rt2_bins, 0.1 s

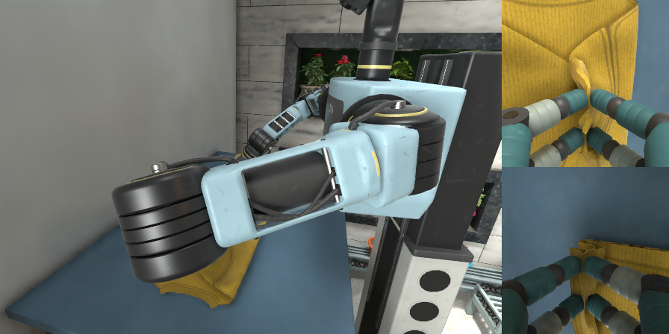R 407 -284 36, 52 -6 -85, -85 10 -52, 0, tips 18 -10 130, 19 6 128, -19 8 129, -19 -8 129. L 393 63 47, 47 -6 -88, 87 -11 48, 0, tips 18 10 129, 19 -6 127, -19 -8 128, -19 8 129. Base. Camera 206 578 459, 13 -92 -36, -99 -15 2

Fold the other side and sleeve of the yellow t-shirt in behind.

0 128 128 128 128 128 128 255 128 128 128 128 128 128 128 128 128 128 128 128 128 128 128 128 128 128 255 128 128 128 128 128 128 128 128 128 128 128 128 128 128 128
